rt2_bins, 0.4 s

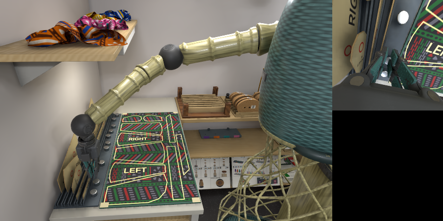R 827 199 844, -1 0 -100, -95 -31 1, 11. Base. Camera 374 756 1490, 21 -86 -47, -97 -24 1

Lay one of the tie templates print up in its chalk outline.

0 138 133 129 128 128 128 229 128 128 128
